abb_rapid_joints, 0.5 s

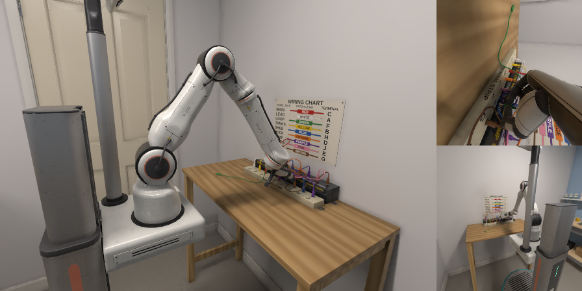R joints 9 27 120 -53 -51 -19, 721 47 72, 82 -8 -57, 10 100 1, 0, tips 26 51 154, 27 77 157, 10 64 89, -15 61 80, -31 60 72. Torso joints 556. Base. Camera -81 -642 472, 48 84 -24, 87 -50 1
MoveAbsJ [8.5,27.3,119.6,-53.1,-51.2,-19.4], vmax, fine, tool0;
g_MoveTo 0.0;
Set_thumb [25.9,50.7,154.4];
Set_index [27.0,77.3,156.5];
Set_middle [9.6,64.0,89.2];
Set_ring [-14.6,60.6,79.5];
Set_little [-31.1,59.5,72.4];
Set_torso [556.3];
Set_base [0.0,0.0,0.0];

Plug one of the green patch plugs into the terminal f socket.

MoveAbsJ [8.4,27.9,118.8,-52.9,-51.2,-19.3], vmax, fine, tool0;
Set_thumb [24.9,54.7,152.4];
Set_index [27.0,73.3,154.5];
Set_middle [9.6,63.5,90.8];
Set_ring [-14.2,60.5,79.8];
Set_little [-30.2,58.6,73.0];
Set_base [0.0,0.1,0.0];
